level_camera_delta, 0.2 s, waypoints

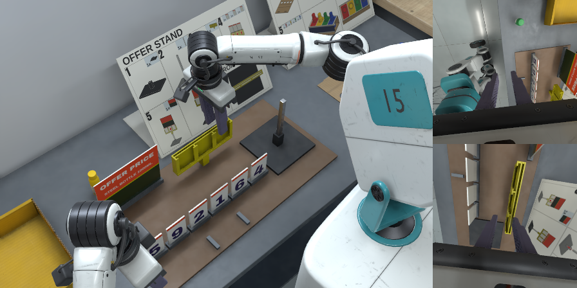R -12 981 846, 10 99 7, -67 1 75, 36. L -123 859 390, 17 97 16, -68 0 74, 30. Base. Camera 1146, -1 78 62, 100 1 0

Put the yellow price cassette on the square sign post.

R464519496503500500500 L500500501500500500500 B500500500
